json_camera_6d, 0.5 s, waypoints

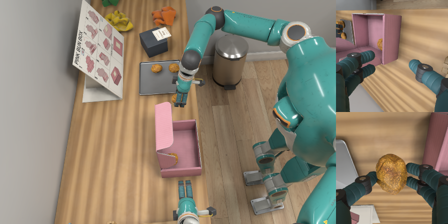R 43 -59 1223, -16 53 83, 4 84 -53, 38, tips 0 -28 145, 12 27 146, -12 27 147. L 57 273 959, 0 -21 98, 8 97 21, 50, tips 0 34 146, 12 -33 147, -12 -33 147. Base. Camera 1115, -5 -54 -84
{"right": {"position": [0.043, -0.059, 1.223], "rotation": [0.986, 0.055, 0.159, 0.039, 0.845, -0.534], "gripper": 0.038, "thumb": [0.000, -0.028, 0.145], "index": [0.012, 0.027, 0.146], "middle": [-0.012, 0.027, 0.147]}, "left": {"position": [0.057, 0.273, 0.959], "rotation": [0.997, -0.078, -0.020, 0.080, 0.974, 0.212], "gripper": 0.050, "thumb": [0.000, 0.034, 0.146], "index": [0.012, -0.033, 0.147], "middle": [-0.012, -0.033, 0.147]}, "base": [0.000, 0.000, 0.000]}

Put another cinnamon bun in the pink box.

{"right": {"position": [0.053, 0.046, 1.162], "rotation": [0.967, 0.088, 0.237, 0.030, 0.891, -0.453], "gripper": 0.035, "thumb": [0.000, -0.027, 0.145], "index": [0.012, 0.026, 0.146], "middle": [-0.012, 0.027, 0.146]}, "left": {"position": [0.057, 0.273, 0.959], "rotation": [0.997, -0.078, -0.019, 0.080, 0.974, 0.212], "gripper": 0.050, "thumb": [0.000, 0.034, 0.146], "index": [0.012, -0.033, 0.147], "middle": [-0.012, -0.033, 0.147]}, "base": [0.000, 0.000, 0.000]}
